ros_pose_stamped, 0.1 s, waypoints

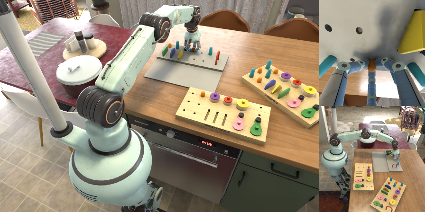R 750 -53 960, 24 -2 -97, 38 92 8, 16, tips 0 -16 145, 14 8 145, -13 8 145. Base. Camera -344 -430 1690, 59 35 -73, 45 -89 -6
pose: {position: {x: 0.7503, y: -0.0530, z: 0.9596}, orientation: {x: 0.196, y: 0.973, z: 0.015, w: 0.121}}
gripper: {position: 0.0156}
thumb: {thumb_x: 0.0000, thumb_y: -0.0158, thumb_z: 0.1451}
index: {index_x: 0.0138, index_y: 0.0081, index_z: 0.1447}
middle: {middle_x: -0.0134, middle_y: 0.0078, middle_z: 0.1448}
base: {forward: 0.0000, left: 0.0000, turn_left: 0.000}

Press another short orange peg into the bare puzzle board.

pose: {position: {x: 0.7503, y: -0.0530, z: 0.9636}, orientation: {x: 0.202, y: 0.972, z: 0.014, w: 0.121}}
gripper: {position: 0.0016}
thumb: {thumb_x: 0.0000, thumb_y: 0.0051, thumb_z: 0.1328}
index: {index_x: -0.0115, index_y: -0.0061, index_z: 0.1273}
middle: {middle_x: 0.0110, middle_y: -0.0067, middle_z: 0.1274}
base: {forward: 0.0001, left: 0.0000, turn_left: 0.000}
